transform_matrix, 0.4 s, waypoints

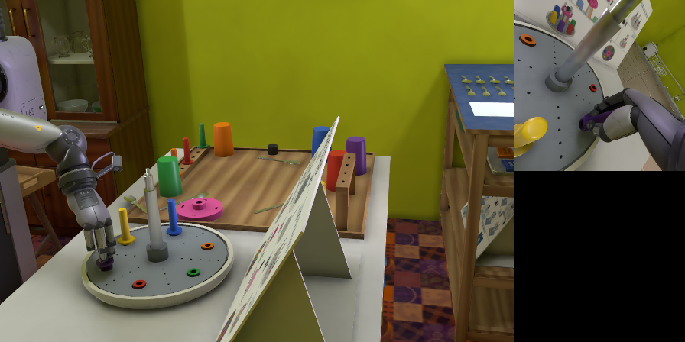R 463 -350 854, 3 -1 -100, 69 -73 3, 8, tips 13 29 103, 18 48 105, 4 51 105, -8 34 55. Base. Camera 944 -1129 1336, -23 90 -37, 97 23 -4
matrix: 0.725 0.688 0.030 0.463 0.688 -0.725 -0.012 -0.350 0.013 0.029 -0.999 0.854; gripper: 0.008; thumb: 0.013 0.029 0.103; index: 0.018 0.048 0.105; middle: 0.004 0.051 0.105; ring: -0.008 0.034 0.055
base: 0.000 0.000 0.000

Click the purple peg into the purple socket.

matrix: 0.726 0.687 0.006 0.461 0.687 -0.726 -0.002 -0.349 0.003 0.006 -1.000 0.828; gripper: 0.000; thumb: 0.013 0.035 0.101; index: 0.018 0.047 0.105; middle: 0.004 0.048 0.104
